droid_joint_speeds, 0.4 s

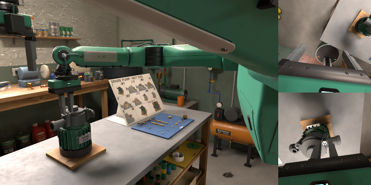R joints 88 15 -85 60 -94 92 64, 742 -80 1038, 0 1 -100, 32 95 1, 21. L joints 114 33 -99 81 -71 97 -133, 657 194 1225, 0 0 -100, 0 -100 0, 110. Torso joints 687. Base. Camera 228 518 1265, 33 -92 -21, -94 -34 -1

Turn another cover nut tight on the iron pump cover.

[0.02, 0.00, -0.04, 0.01, 0.02, -0.02, -2.01, 0.81, 0.00, 0.00, 0.00, 0.00, 0.00, 0.00, 0.00, 0.00, 0.000, 0.000, 0.000, 0.000]
